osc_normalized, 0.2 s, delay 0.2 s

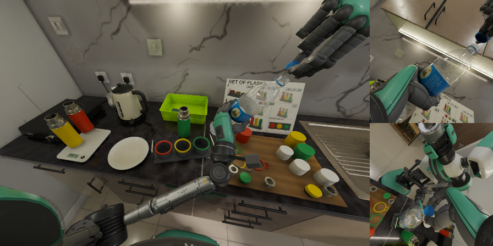R 392 -164 472, 27 32 -91, -95 25 -19, 23, tips 15 27 124, 24 65 125, 6 65 125, -10 43 56, -22 42 51. L 461 -116 302, 77 -64 0, -53 -64 -56, 39, tips 19 -20 123, 21 -79 125, 4 -70 128, -13 -73 121, -28 -78 109. Base. Head 10 40. Camera 99 14 552, 73 13 -67, 17 -99 -1

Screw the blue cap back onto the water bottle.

[0.000, 0.000, 0.000, 0.000, 0.000, 0.000, 0.83, 0.000, 0.000, 0.000, 0.000, 0.000, 0.000, 0.000, 0.000, 0.000, 0.000, 0.000, 0.000, 0.000, 0.000, 0.000, 0.000, 0.000, 0.000, 0.000, 0.000, 0.000, 0.48, 0.000, 0.000, 0.000, 0.000, 0.000, 0.000, 0.000, 0.000, 0.000, 0.000, 0.000, 0.000, 0.000, 0.000, 0.000, 0.000, 0.000, 0.000, 0.000, 0.000]
